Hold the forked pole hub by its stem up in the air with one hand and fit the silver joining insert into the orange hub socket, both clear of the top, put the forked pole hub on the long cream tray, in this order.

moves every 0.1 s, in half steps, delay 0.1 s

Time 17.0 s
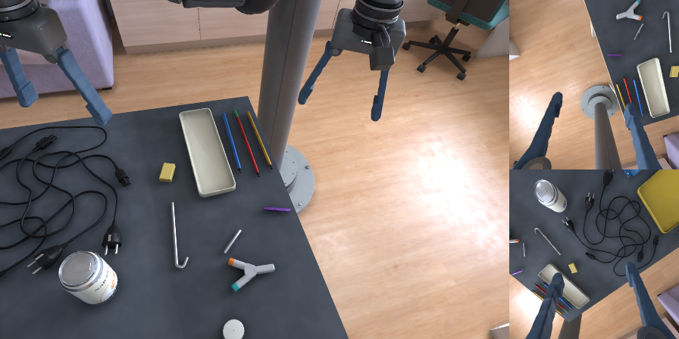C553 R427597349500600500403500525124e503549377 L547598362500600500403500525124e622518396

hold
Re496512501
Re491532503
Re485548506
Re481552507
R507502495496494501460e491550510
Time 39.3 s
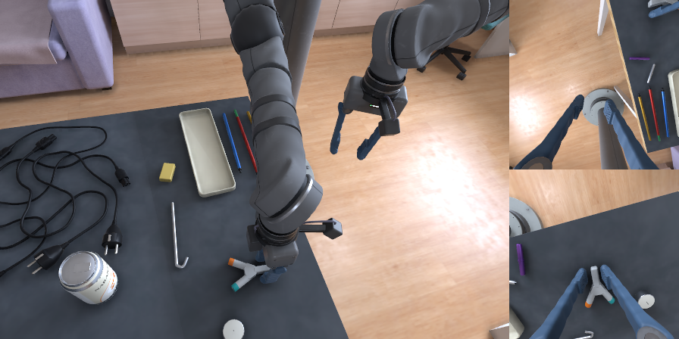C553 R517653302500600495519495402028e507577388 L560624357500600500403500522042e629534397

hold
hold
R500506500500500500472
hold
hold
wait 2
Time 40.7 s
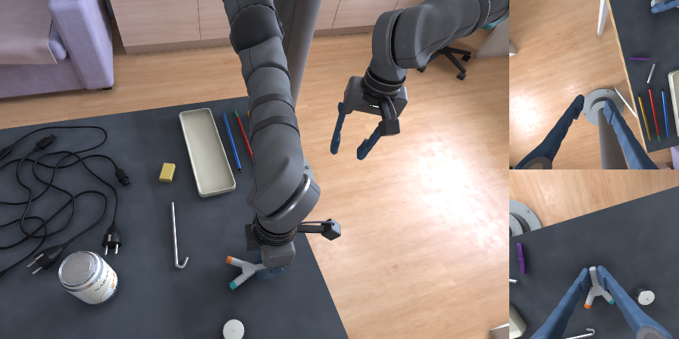C553 R515650302501600495515495401012e507578388 L560624357500600500403500522039e629534397

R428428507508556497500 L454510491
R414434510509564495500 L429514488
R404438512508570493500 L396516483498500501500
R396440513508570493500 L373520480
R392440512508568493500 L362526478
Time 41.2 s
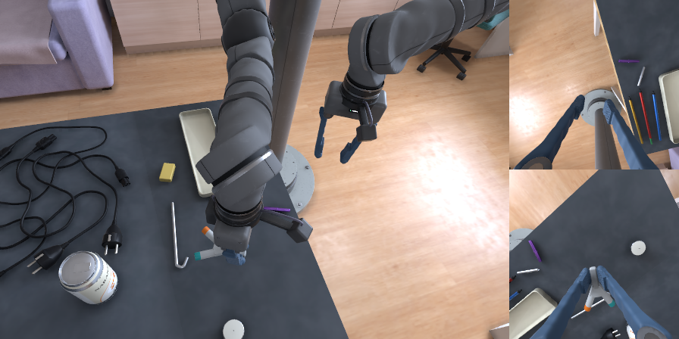C553 R500636304503600498473499404012e502580388 L548626355500600500403500522039e618536394

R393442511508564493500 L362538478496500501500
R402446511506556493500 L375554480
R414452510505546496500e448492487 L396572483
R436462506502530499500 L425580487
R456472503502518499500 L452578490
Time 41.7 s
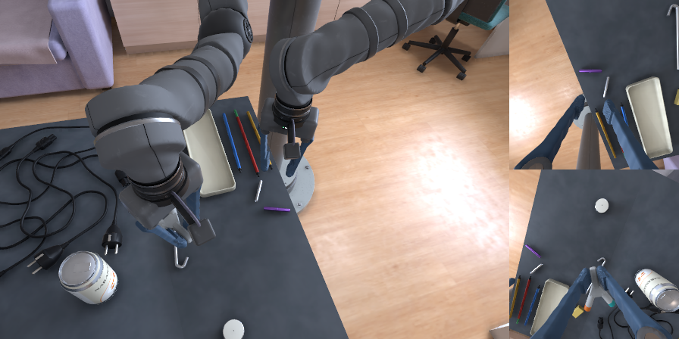C553 R477623306508600500433506426012e491579385 L520636351500600500402500522039e588545393

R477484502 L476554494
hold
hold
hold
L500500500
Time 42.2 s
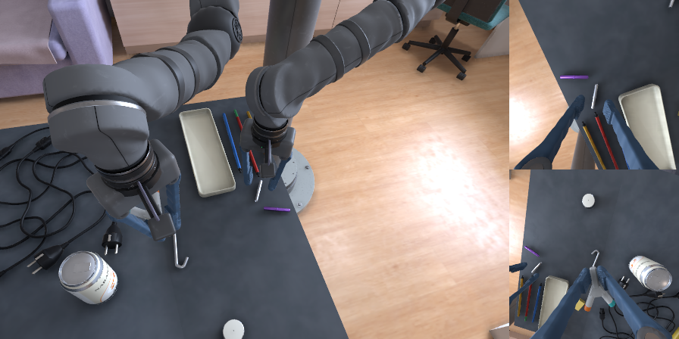C553 R471620307508600501427507432012e487578384 L514646350500600499403500522039e578553396

L500502500500500500475
L500508500
L498514501502500499500
L497522499502498499500
L497526499504498499500
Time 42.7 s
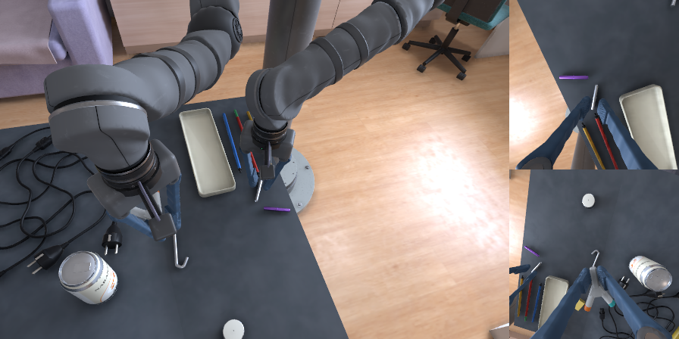C553 R471620307508600501427506432012e487578384 L514648350500600499402500522014e578554396

L499528498
L500526500
L500522500
L500518500
hold
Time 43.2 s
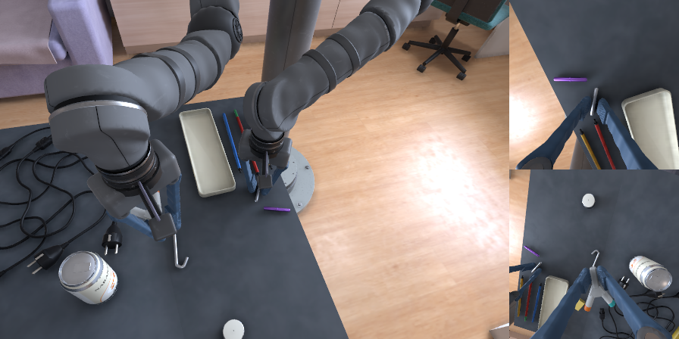C553 R471620307508600501427506432012e487578384 L514653349500600501402500521014e574558399

hold
hold
L500506500500500500493
L500508500
hold
hold
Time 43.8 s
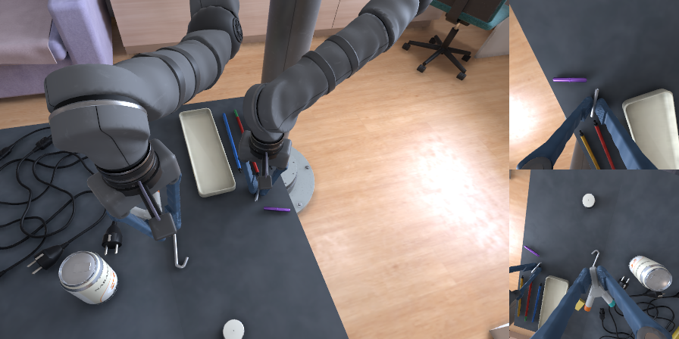C553 R471620307508600501427506432012e487578384 L514654349500600501402500521008e574559399

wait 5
L500500500
L500492500
L500480500
L500466500501498504500
R506500500 L501454502502494510500
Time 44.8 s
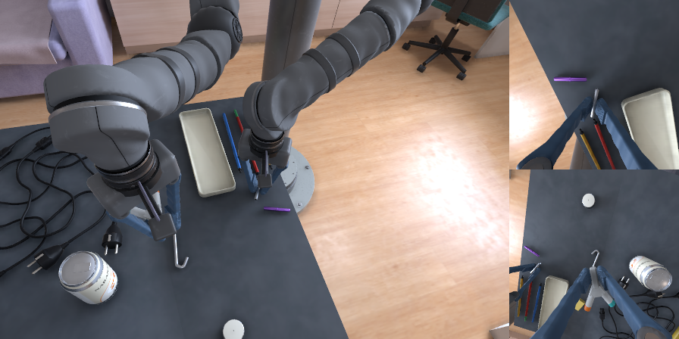C553 R471620307508600501427506432012e487578384 L513652349500600501402500521007e574558398

R513500501 L500442504503488520500e573478478
R534502505 L498434507505482532500
R554502508 L496430508507476542500
R581504511 L498430507506472551500
R601504514 L498434505504470556500
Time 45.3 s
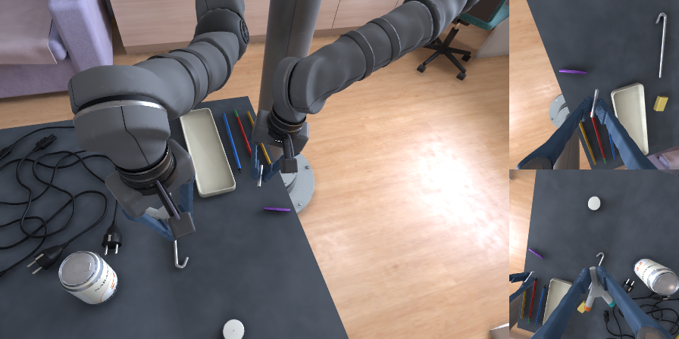C553 R478620308508600500427506432012e490579385 L513639351480598502403480509007e591554394

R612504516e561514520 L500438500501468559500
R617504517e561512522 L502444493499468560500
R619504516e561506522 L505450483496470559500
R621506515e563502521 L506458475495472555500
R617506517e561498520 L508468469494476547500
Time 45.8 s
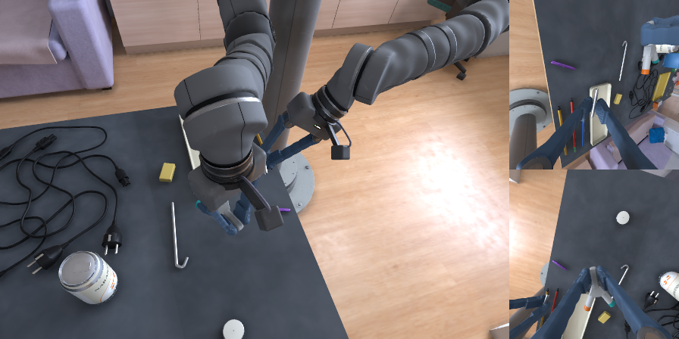C553 R503621311508600500427506432012e504582389 L513626349441581492420441489007e620563398

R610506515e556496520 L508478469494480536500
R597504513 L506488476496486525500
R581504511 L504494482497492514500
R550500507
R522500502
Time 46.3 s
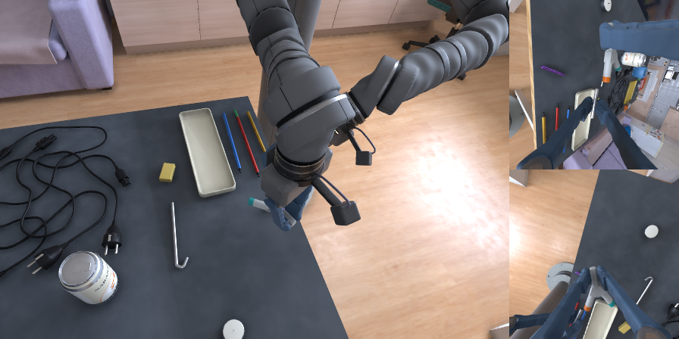C553 R525622314508600501427506432012e516581393 L515622344427566481437425483007e629573406

R504500500
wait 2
L501498497503498501500
L502494493505498502500
L503490490507496502500
L502488489507496502500
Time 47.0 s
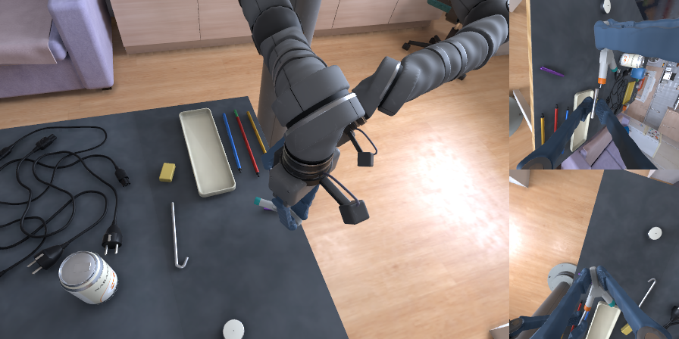C553 R526622314508600501427506432012e517581394 L515621343427565481437424481007e629574406

L503488490507496502500
L503490490507496502500
hold
hold
hold
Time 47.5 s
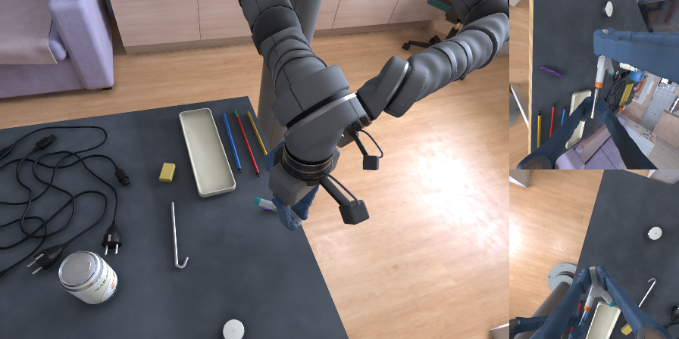C553 R526622314508600501427506432012e517581394 L515619341426565483439425476007e628572405

hold
L499498498
L499498496502502499500
L500498494
L502500493
L504502492
L504502492
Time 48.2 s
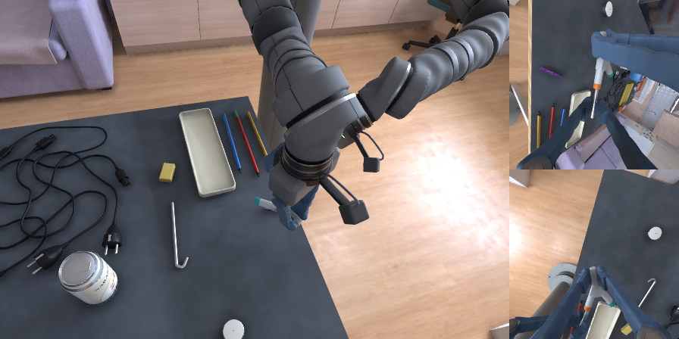C553 R526622314508600501427506432012e517581394 L515619340426566484439425475007e628572404

L503502490
L505500490
R500500500 L500500500
hold
hold
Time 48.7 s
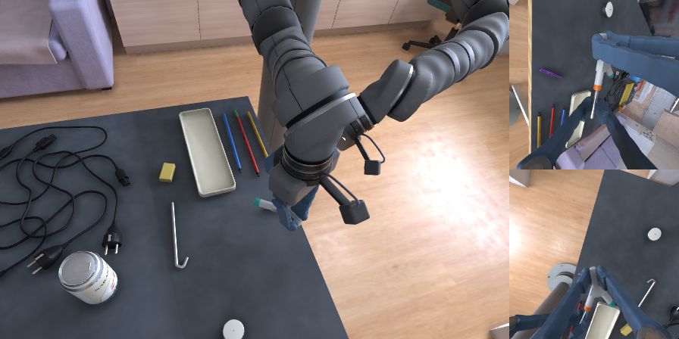C553 R526622314508600500427506431012e517580394 L516619339426566484439425475007e627572404

hold
L501500502
hold
hold
L499500503498498501500
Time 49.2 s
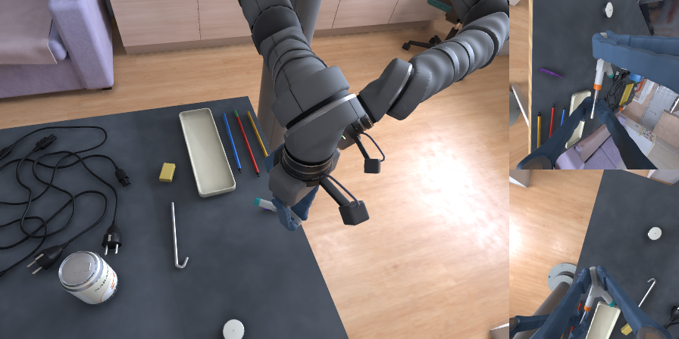C553 R526622314508600501427506432012e517580394 L516619340426566484439425475007e627572404

L499500503496494500500
L498502505495492498500
L499502503492490496500
L498502501492490496500
hold
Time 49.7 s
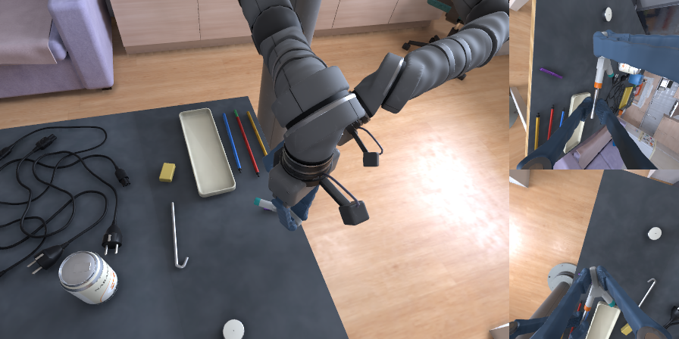C553 R526622314508600501427506432012e517580394 L515619340428566478439425475007e629572405

hold
hold
hold
L500500500498498501500
L499500498497498499500
L501502497497498499500
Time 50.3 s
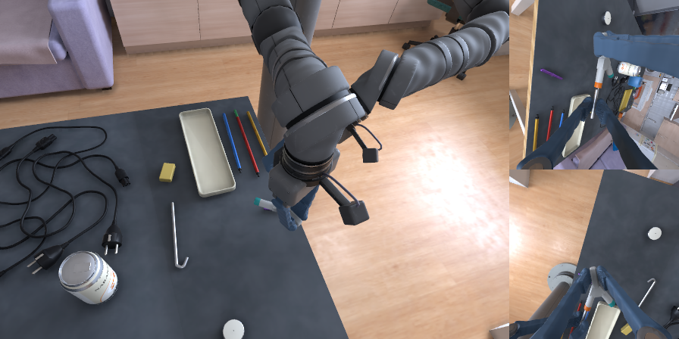C553 R526622314508600501427506432012e517580394 L515619340429566475439425475007e630572405

L502502493
L502502493
L504500492
L502500493
L503500490
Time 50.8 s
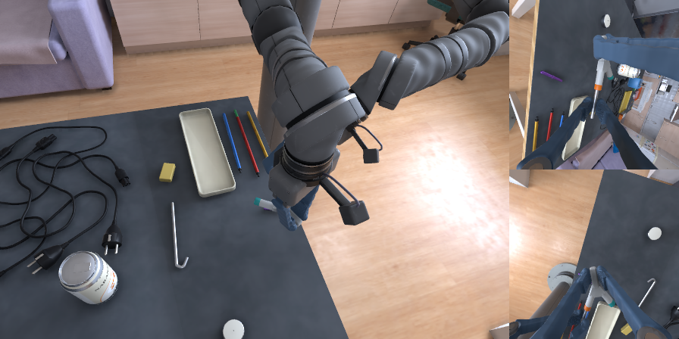C553 R526622314508600501427506432012e517580394 L515620339430566473439425475007e629572405

L503502490
L502502489
L504502488
L503502486
L504500488
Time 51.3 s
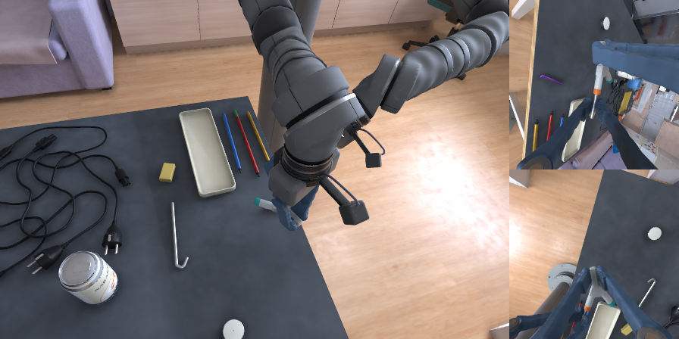C553 R526622314508600500427506432012e517580394 L516620337430566474439425475007e629572405

hold
hold
hold
L500500500500500500508
hold
hold
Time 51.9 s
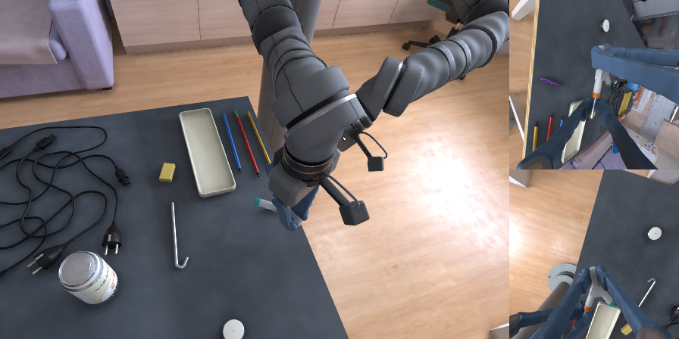C553 R526622314508600501427506432012e517580394 L517620336430566474439425475007e628572404

hold
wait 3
L498500505
L496500512
L493500515
L493500515
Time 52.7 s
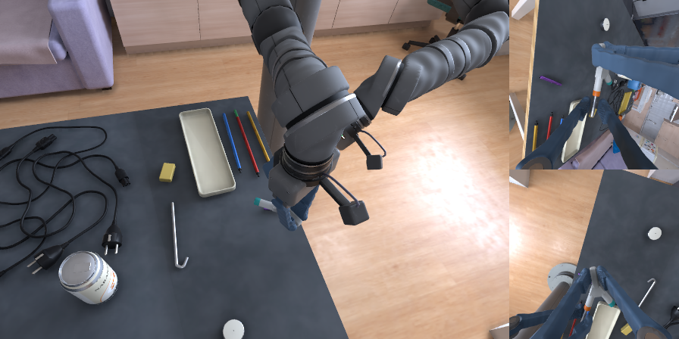C553 R526622314508600501427506432012e517580394 L516620337430566474439425475015e628572404

hold
hold
hold
L500500500500500500485
hold
hold
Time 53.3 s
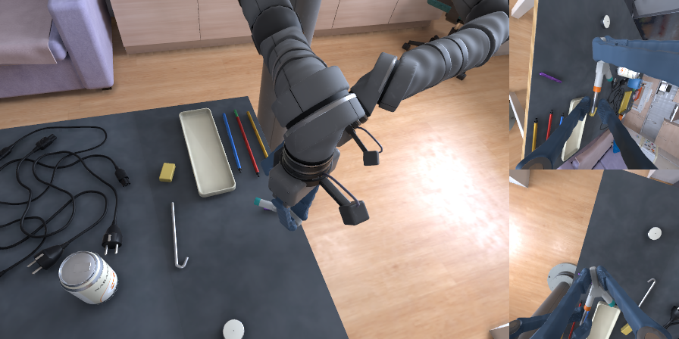C553 R526622314508600501427506432012e517580394 L515620338430566473439425475015e629572405

hold
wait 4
L501500497
L502500495
L503500490
L504500488
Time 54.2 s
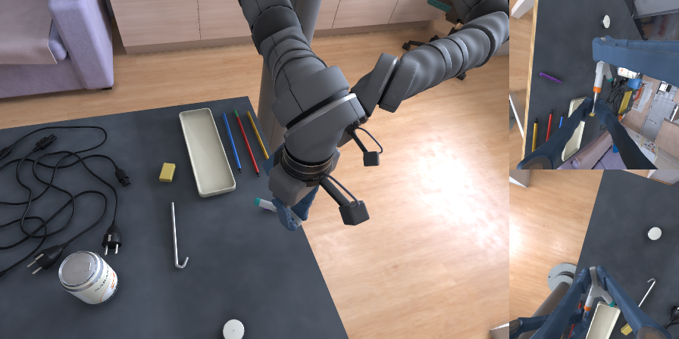C553 R526622314508600501427506432012e517580394 L515620338430566474439425475005e629572405

L505500485
L505500483
L505502483
L505502485
L505500485
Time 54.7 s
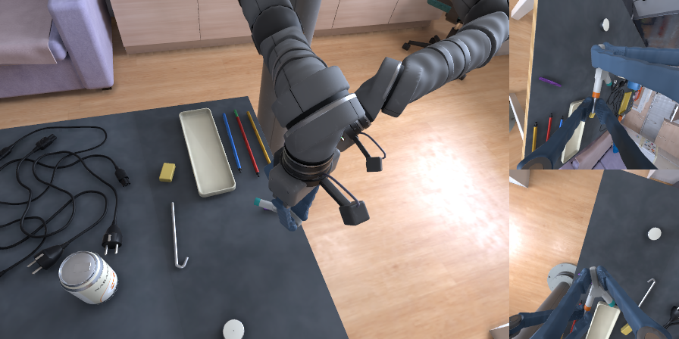C553 R526622314508600501427506432012e517580394 L516620335430566474439425475005e628572404

R501500502500500500500 L507500485
R500500500 L500500500
L501500502
hold
hold
